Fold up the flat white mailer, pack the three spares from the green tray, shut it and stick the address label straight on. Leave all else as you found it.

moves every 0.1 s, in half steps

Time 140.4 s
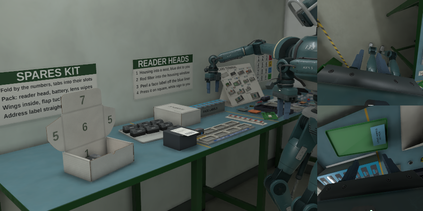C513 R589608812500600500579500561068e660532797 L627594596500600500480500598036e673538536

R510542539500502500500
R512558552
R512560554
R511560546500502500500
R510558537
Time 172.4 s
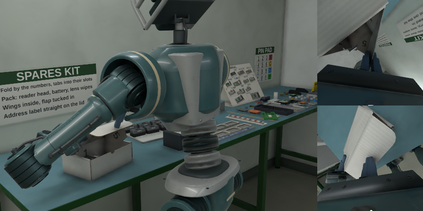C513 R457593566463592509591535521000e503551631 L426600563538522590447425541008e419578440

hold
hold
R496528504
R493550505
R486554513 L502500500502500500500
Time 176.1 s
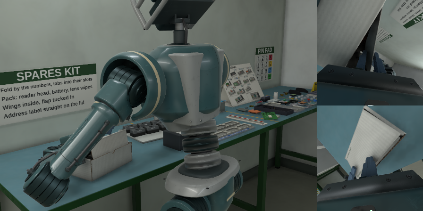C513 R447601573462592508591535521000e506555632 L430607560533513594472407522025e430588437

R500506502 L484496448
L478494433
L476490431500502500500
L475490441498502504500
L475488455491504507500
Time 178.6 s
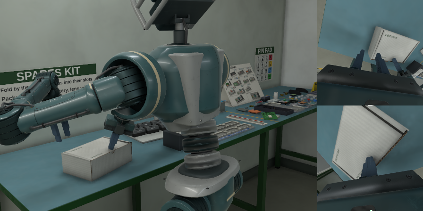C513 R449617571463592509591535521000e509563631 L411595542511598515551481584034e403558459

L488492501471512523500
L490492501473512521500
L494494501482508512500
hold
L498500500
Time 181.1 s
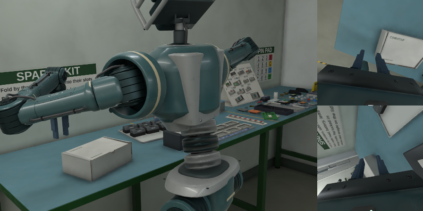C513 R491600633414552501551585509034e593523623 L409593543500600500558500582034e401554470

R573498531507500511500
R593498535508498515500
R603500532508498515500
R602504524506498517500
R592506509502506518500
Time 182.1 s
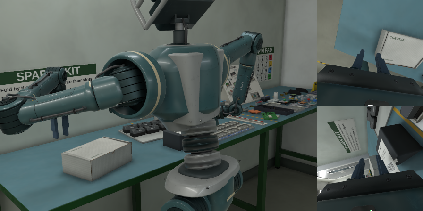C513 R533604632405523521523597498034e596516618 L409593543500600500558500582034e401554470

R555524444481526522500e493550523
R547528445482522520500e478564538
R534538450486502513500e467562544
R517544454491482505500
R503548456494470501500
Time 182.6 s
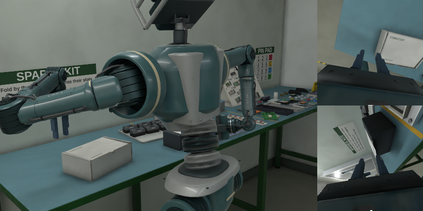C513 R543613619403515521512598485034e591531626 L409593543500600500558500582034e401554470

R496546461494470499500
R497530477496480500500
R499512492
hold
hold
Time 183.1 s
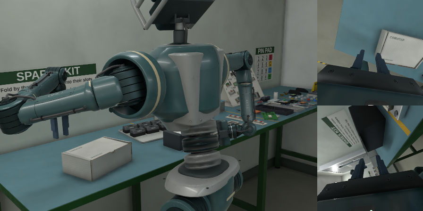C513 R542618615402515509514598484034e589537628 L409593543500600500558500582034e401554470

R491498509500500500492
R482498518
R477496524
R477496524
R477496524
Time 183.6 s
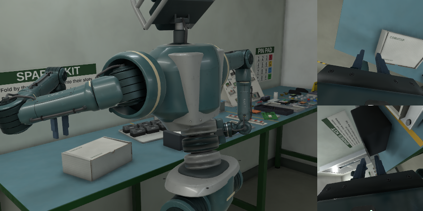C513 R537617620402515509514598484026e589535627 L409593543500600500558500582034e401554470

R480498520
R486498513
R495500506
hold
hold
R500500500500500500474
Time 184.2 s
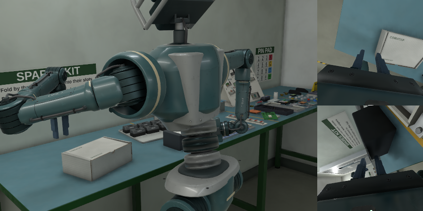C513 R535617622402515509514598484026e590534627 L409593543500600500558500582034e401554470

hold
hold
hold
hold
hold
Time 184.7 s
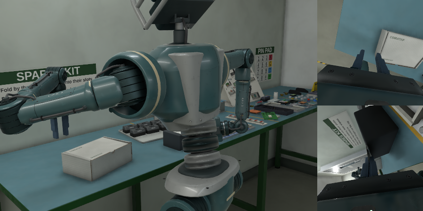C513 R535616622401514509512598485000e590534627 L409593543500600500558500582034e401554470

R502506498
R509494489
R519476478
R532454465
R530440465
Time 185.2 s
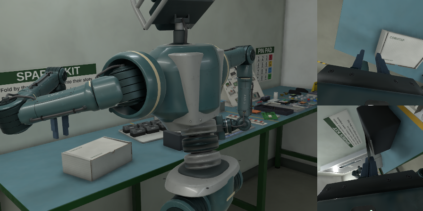C513 R538611618402515509513598485000e591529625 L410593543500600500558500582034e401554470

R504436480500498498500
R474440499500496500500
R439456523500494500500
R415476538500494500500
R399486539500494500500
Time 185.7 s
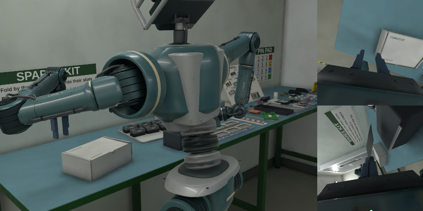C513 R529599620401516506515598485000e594516620 L409593543500600500558500582034e401554470

R394488528500494500500
R390492511500494500500
R390494497500494500500
R389498487500494500500
R392498479500494500500
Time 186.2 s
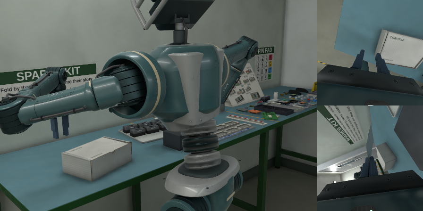C513 R501597622401516500515598486000e592523624 L409593543500600500558500582034e401554470

R395500470500494500500
R398500458500494500500
R404502447500494500500
R409502435500494500500 L502500504
R418502422500494500500 L510500521
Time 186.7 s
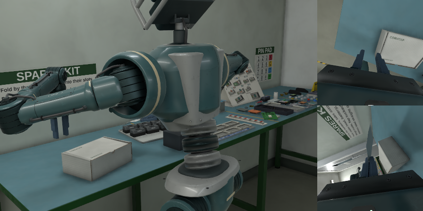C513 R475597611401515495516598487000e584541631 L410593543500600500558500582034e401554470

R427502415500494500500 L519502541
R434502412500494500500 L524502553500498502500e500490554
R436502410500494502500e426576516 L526502557e498474556
R438502406500494502500 L525500559e502476557
R438502408500494500500 L526500557
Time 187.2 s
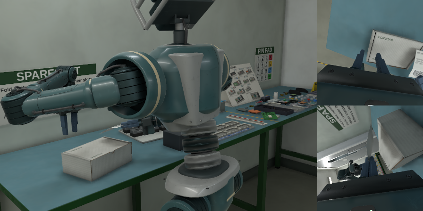C513 R457598588402515489516598487000e566561636 L415594556499600499557501582034e401551483

R443502415500494500500 L524500555
R450502428500496500500 L523502549
R471502454 L514502532
R490500483
hold
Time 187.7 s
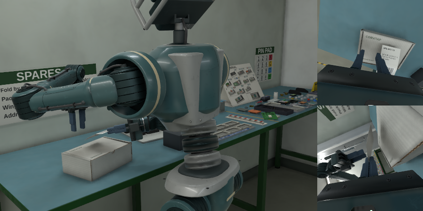C513 R447598572402515486517598488000e550573634 L420594566499600499557501582034e404551493

hold
R500500502 L500500500
hold
R500500502 L500500500
R500500502 L498500500
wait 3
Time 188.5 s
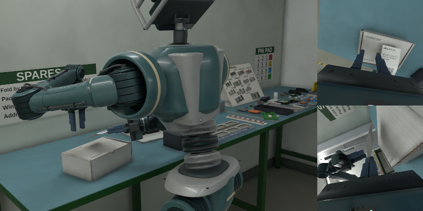C513 R447598573402515486517598488000e550573634 L419594566499600500557500582034e404551493

R500516500
R498532502 L502504504
R500538500 L510520521
R500534500 L519536542
R502532498 L524546555
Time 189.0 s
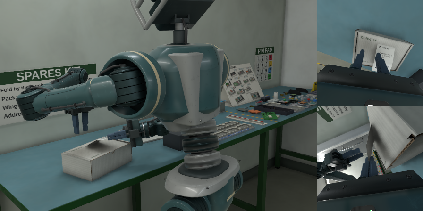C513 R447606573402515486517598488000e550576632 L422599571500600500557501582034e405553497

R502530498 L525550559
R504528498 L524552553
R504524498 L523550547
R502514498 L518548534
L513546524
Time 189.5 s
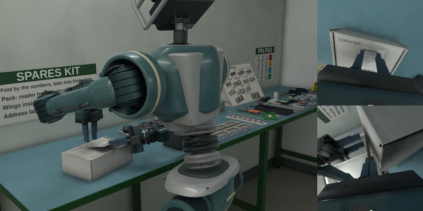C513 R448611572402515486517598488000e551578630 L428612583500600499557501582034e413558509

L507538513
R500500500 L502530504e504508502
L500516500
hold
hold
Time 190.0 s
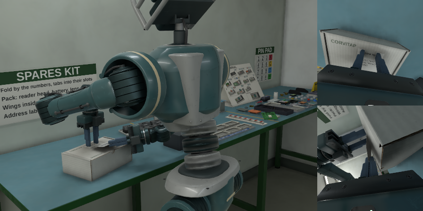C513 R447612572402515486517598488000e551579631 L428616584499600500557500582033e414560511

R500500500500498498514
hold
R500500500500500500500
hold
R510500501
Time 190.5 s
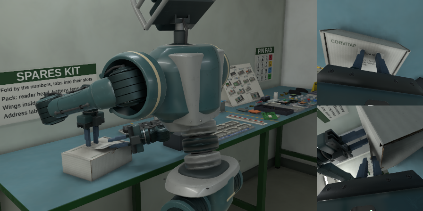C513 R448611572402515486517598488014e551578631 L428616584499600500557500582033e414560510

R526496505
R541496507
R545496507
R544502503498496498500
R537510496493486495500
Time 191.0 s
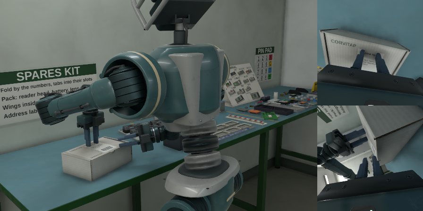C513 R458611573403516484518598487014e559574632 L428616584499600500557500582033e414560510

R525522491487480492500
R516528486483476490500
R504528484483474490500e493488507
R493526487485476490500e481492508
R483526490485478490500
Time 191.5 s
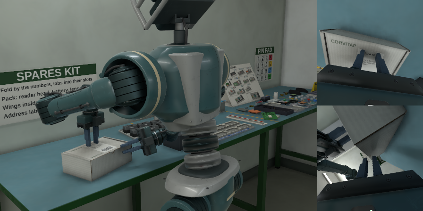C513 R460617569410519461529593479014e560570633 L428616584499600500557500582033e414560510

R479526490485478490500
R483520492489484493500 L505510494
R490512497494492495500 L518510486
L531512479
L535512474498500496500
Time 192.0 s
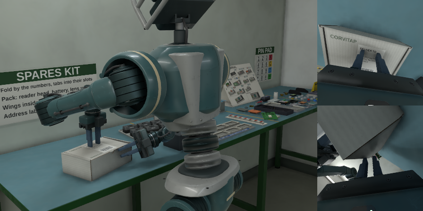C513 R459620568415519451534591476015e554569635 L431616583498600501557500582034e413560509

L537512474
L537512472
L537512472
L537512472
L539512472
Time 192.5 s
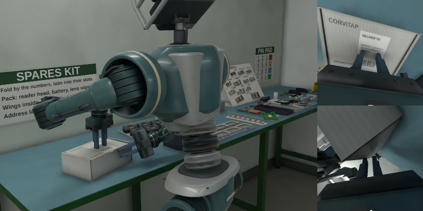C513 R458620568415519451534591476014e554570635 L439616577498600501557500582034e413563506

L539512472
L539512472
L537512472
L531512475
L520510484
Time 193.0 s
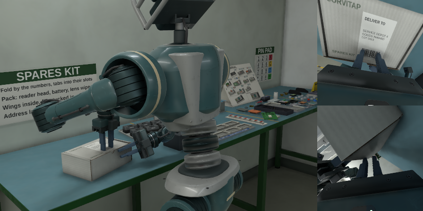C513 R458620568415519451535591476014e554570635 L446616573498600501557500582034e413565505

hold
hold
L507510495
R505498507500500498540 L505498494498498496526
R526494515500500498540 L505476494e494484501
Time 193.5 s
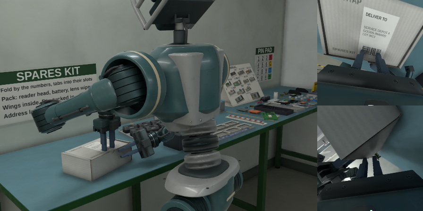C513 R459620569415520451535591477020e554569635 L447616571499600500556500583039e413565505

R545486527500502500540 L487454486
R554476536500502502535 L469444470
R549468548500500500500 L449448452
R542460557498498500500 L438454443
R539458563 L433456438
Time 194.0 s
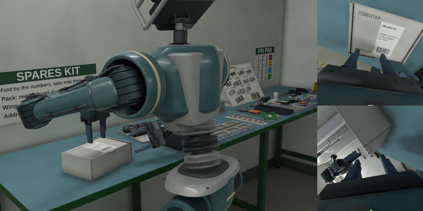C513 R472612580415520451535591476060e566555637 L436603561500600501556499583060e406558495

R541456565500498502500 L433456436
R541456565 L435456436
R541454565 L433456438
R532462552498498500500 L445466449
R521478531 L467480470
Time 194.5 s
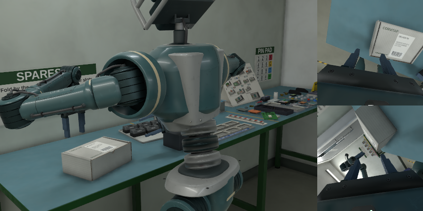C513 R481601595416519449535591476060e582541632 L420593546500600501556499583060e401552476

R510490517 L482490484
R509494513 L487492488
R507492513 L489492489
R507490513 L489492491
R507490513 L487494490
